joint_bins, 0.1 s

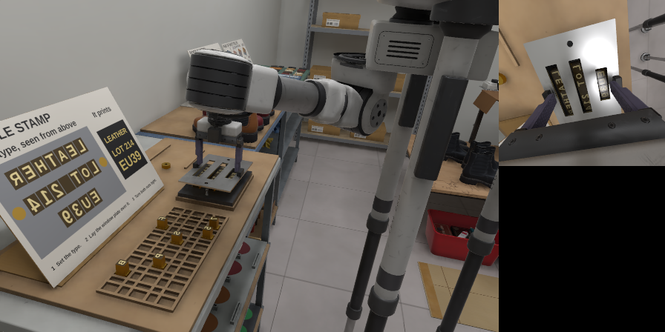R joints -58 103 95 135 84 77 15, 575 -57 87, 0 0 -100, -100 2 0, 101. Torso joints 676. Base. Camera 264 805 502, 23 -88 -42, -96 -28 6

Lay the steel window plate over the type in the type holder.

127 128 128 128 128 128 127 254 128 128 128 128
